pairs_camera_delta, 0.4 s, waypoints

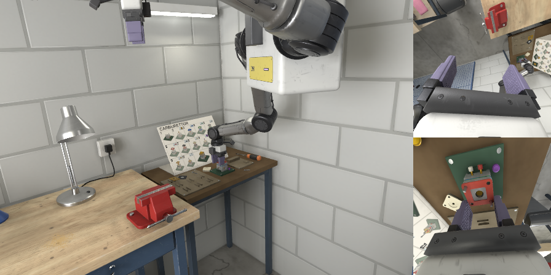R 67 138 1576, 8 96 26, 63 15 -76, 45. L -202 -288 803, 6 96 27, -16 -26 95, 94. Base. Camera 618, -6 -96 -27

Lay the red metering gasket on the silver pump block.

R: position x=+0 y=+1 z=+0 rotation rx=-0.1 ry=+0.0 rz=+0.0 grip=+15 | L: position x=+0 y=+0 z=+0 | base forward=+0 left=+0 turn_left=+0.0
